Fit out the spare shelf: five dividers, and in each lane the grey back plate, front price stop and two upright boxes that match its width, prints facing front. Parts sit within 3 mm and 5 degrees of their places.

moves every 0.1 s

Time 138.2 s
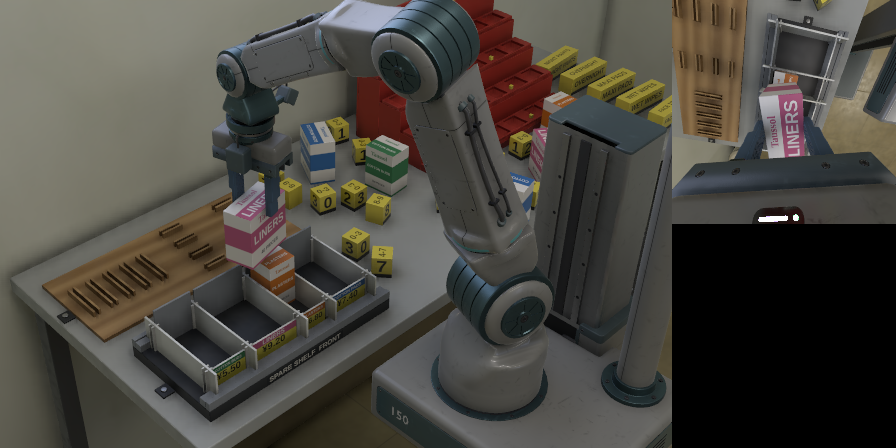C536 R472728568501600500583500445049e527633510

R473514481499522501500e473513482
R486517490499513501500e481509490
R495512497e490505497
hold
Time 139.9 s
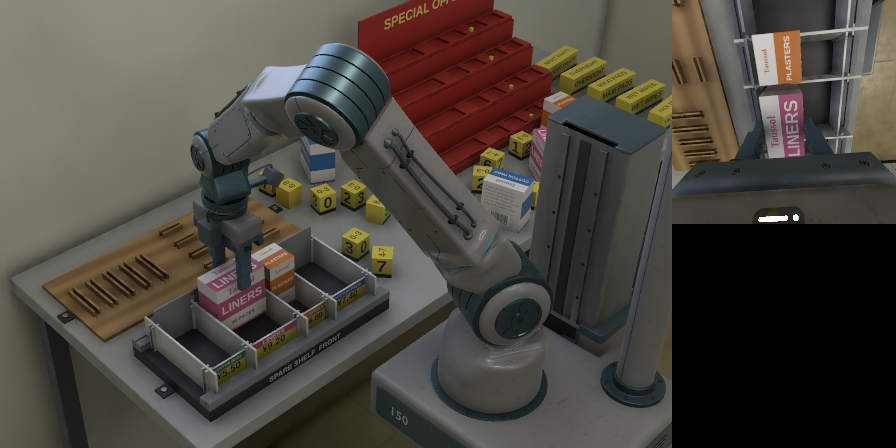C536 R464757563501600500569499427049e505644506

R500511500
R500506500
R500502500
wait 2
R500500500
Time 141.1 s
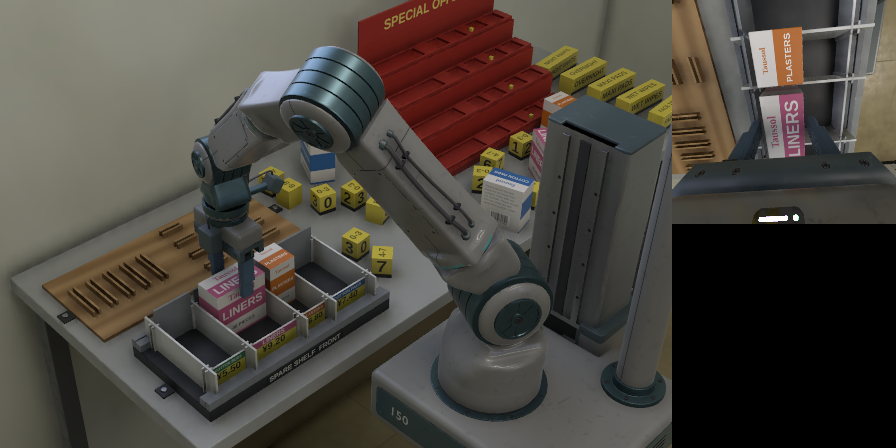C536 R464759563501600500569499428060e503645507

hold
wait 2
R500487500
R501475502500501500500
R506471510500504500500
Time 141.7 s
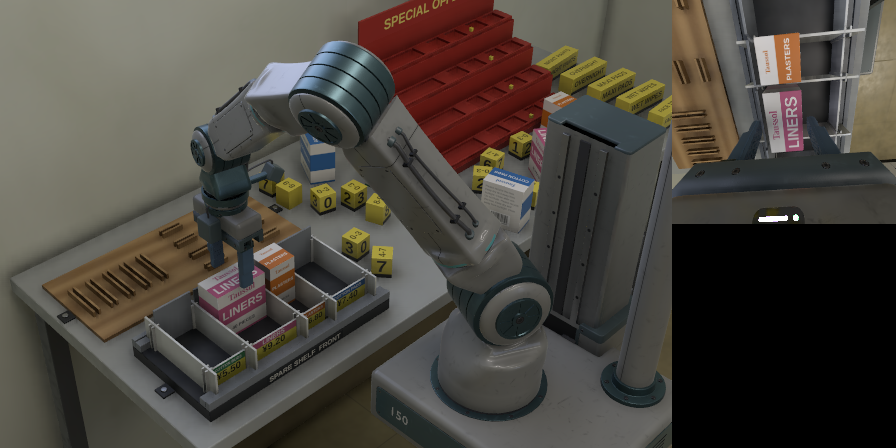C536 R464753563501600500568499427060e506644506

R513477520500508500500
R520482534500513500500
R526486543500517500500
R530489549500519500500
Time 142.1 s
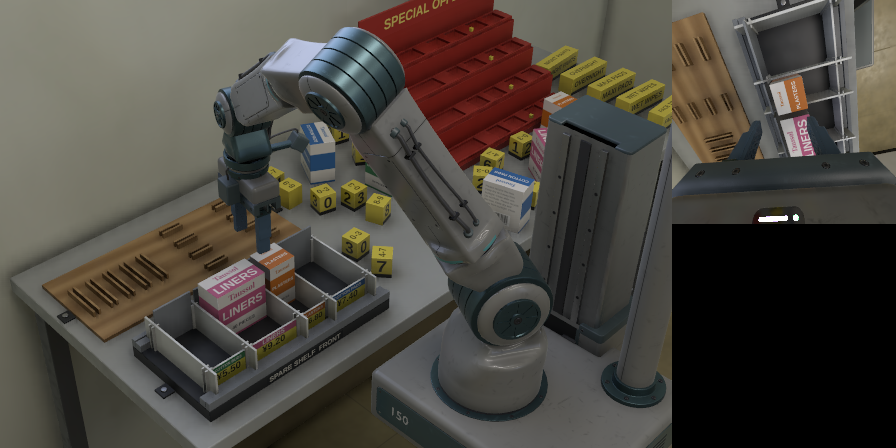C536 R473746578501600499553499415060e508641511

R530493550500519500514
R530495550501519500500
R531497549501519500500
R530497549500519500500
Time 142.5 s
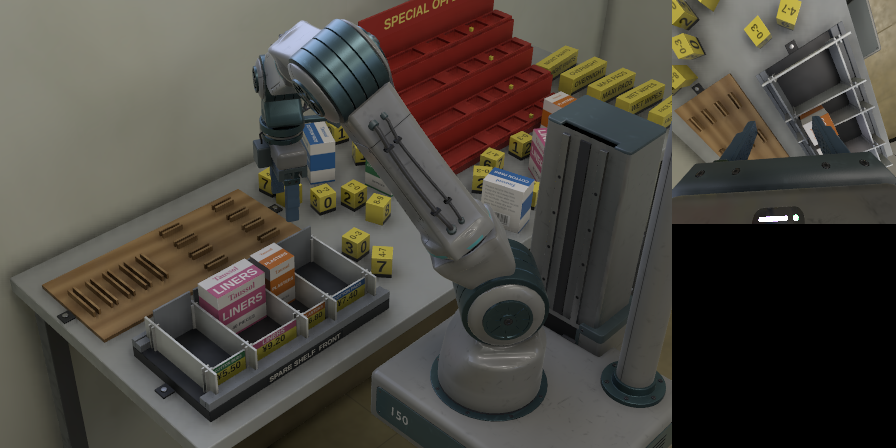C536 R485744598500600500529499404074e505644521

R531499550500520500500
R530500550500520499500
R530501549501519500500
R530502549501519500500
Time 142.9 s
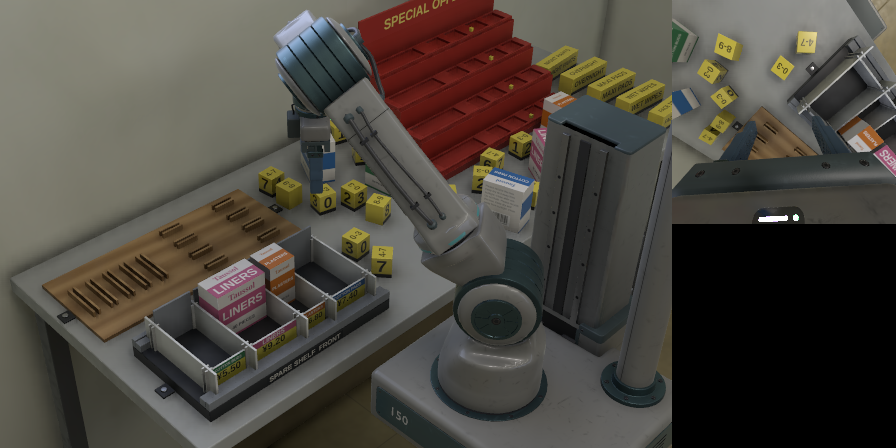C536 R497744618500600499501499400074e500650535

R531502550501519500500
R530503550500520500500
R530504549500520500500
R530506549500519500500
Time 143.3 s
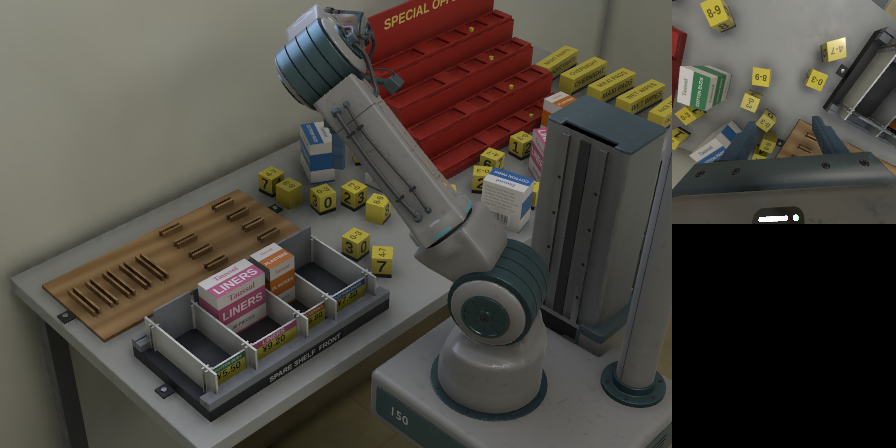C536 R509745638501600499473499404074e499658553

R530507549501519500500
R530508549501519500500
R529510548501519500500
R529513547501518500500
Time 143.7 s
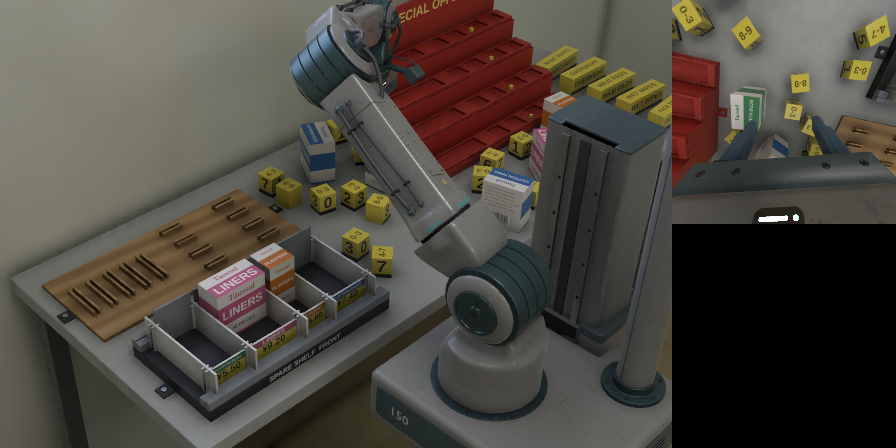C536 R521749658501600499449499414074e503669572

R527517544501517500500
R521519534501513500500
R513519522500509500500
R505512510
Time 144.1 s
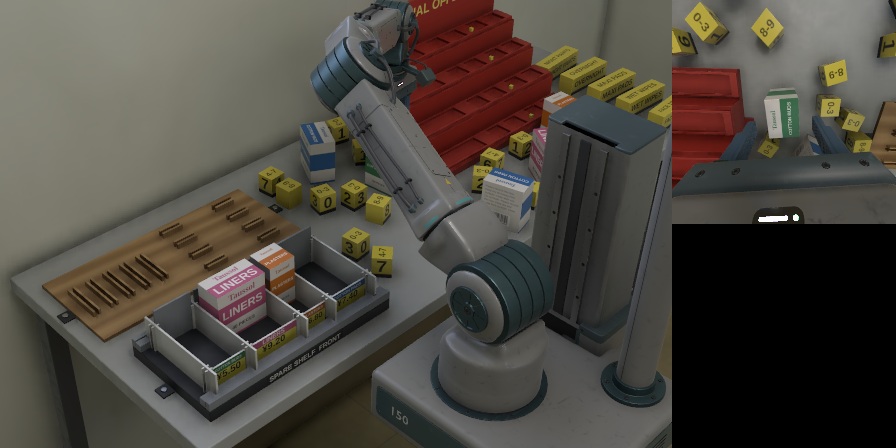C536 R529756670501600499435499424074e510680586

hold
R500500500501500500500
hold
R500500500
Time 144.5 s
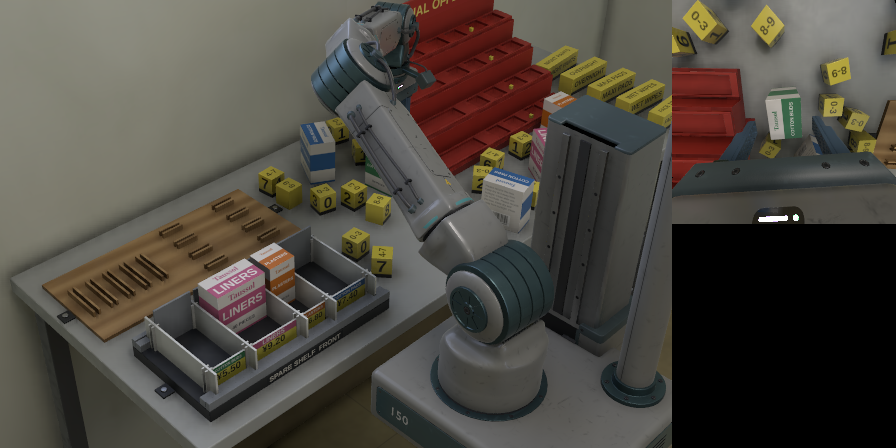C536 R529757671501600499435500424074e510681587

R500502500500500500497
R500507498
R500512498500501500497e495507500
R500516499
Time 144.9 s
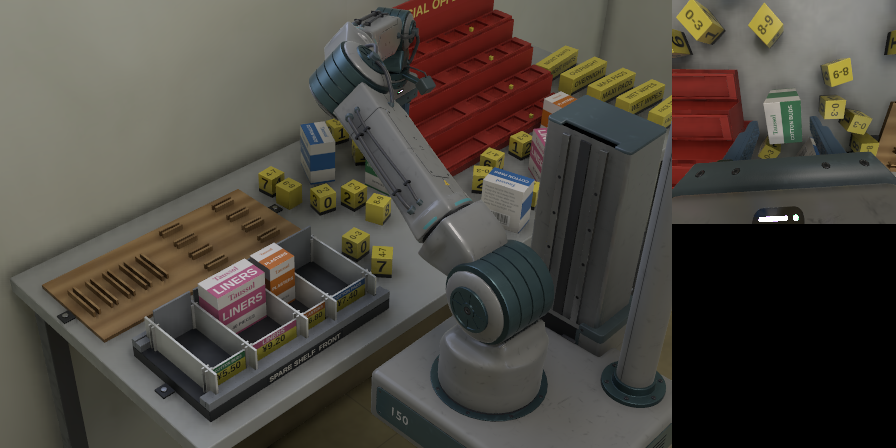C536 R529760670501600499434500425068e509682587

R500516500500500500497
R500513500
R500508500500500500497
hold
